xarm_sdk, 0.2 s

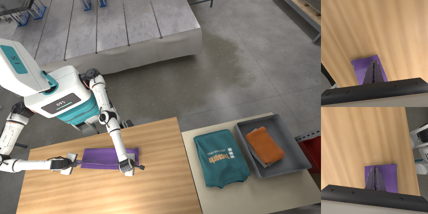R 397 -160 43, -20 0 -98, -75 65 15, 3. L 600 202 46, -20 0 -98, 84 -51 -17, 3. Base. Camera 876 414 1154, -46 12 -88, 46 88 -12
right.set_servo_cartesian([397.1, -159.9, 43.0, 171.4, -7.5, -129.8])
right.set_gripper_position(19)
left.set_servo_cartesian([599.7, 201.5, 46.0, -170.0, 5.6, 60.0])
left.set_gripper_position(19)
base.move(0.0, 0.0, 0.0)

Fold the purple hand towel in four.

right.set_servo_cartesian([394.0, -157.9, 48.0, 171.7, -7.9, -129.8])
right.set_gripper_position(12)
left.set_servo_cartesian([598.5, 203.5, 51.1, -170.4, 5.3, 59.9])
left.set_gripper_position(2)
